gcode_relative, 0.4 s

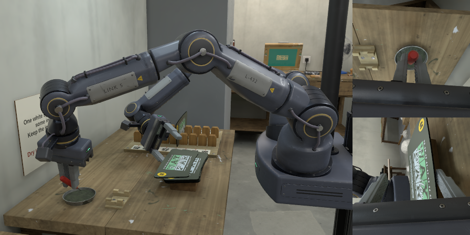R 435 149 80, -69 65 -31, 41 0 -91, 84. L 627 400 72, 10 -26 -96, 99 0 10, 12. Base. Camera 226 1068 415, 20 -95 -24, -98 -20 -1

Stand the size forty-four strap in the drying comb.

T1 G91 G1 X0.1 Y-0.1 Z0.1 A-0.2 B-0.1 C0.1 S28.8
T2 G91 G1 X0.0 Y0.0 Z0.0 A0.0 B0.0 C0.0 S0.5
